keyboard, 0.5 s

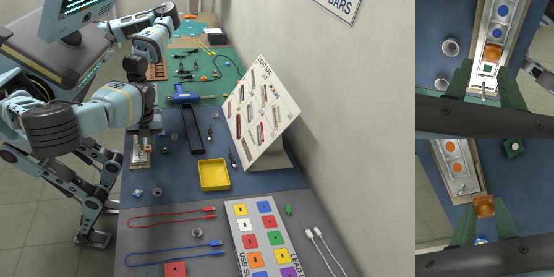R -183 678 721, 0 100 0, 99 0 16, 25. L -247 698 957, 0 100 0, -99 0 -16, 36. Base. Camera 770, 3 66 75, 100 -4 0

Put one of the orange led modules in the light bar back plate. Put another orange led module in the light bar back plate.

R> a36 f2 w36 x6 L> d57 r12 w91
